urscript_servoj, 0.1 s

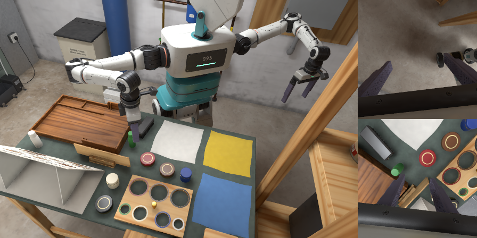R joints 108 85 -87 119 -78 107 -49, 334 -396 179, 0 0 -100, 100 -9 0, 61. L joints 12 106 -7 113 106 -88 21, 341 452 152, 0 0 -100, 0 -100 0, 128. Torso joints 345. Base. Camera 930 -493 898, -62 30 -73, 37 93 7
servoj([1.8826, 1.4869, -1.5162, 2.0838, -1.3571, 1.8758, -0.8539]) # right
rq_move(133) # right
servoj([0.2009, 1.8459, -0.1213, 1.9793, 1.8522, -1.5414, 0.3618]) # left
rq_move(0) # left
set_torso([0.345])
set_base([0.000, 0.000, 0.0000])

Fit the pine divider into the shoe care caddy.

servoj([1.8621, 1.5503, -1.5127, 2.0433, -1.4026, 1.8836, -0.8184]) # right
rq_move(145) # right
servoj([0.1996, 1.8457, -0.1200, 1.9794, 1.8517, -1.5415, 0.3623]) # left
set_base([0.000, 0.000, 0.0004])
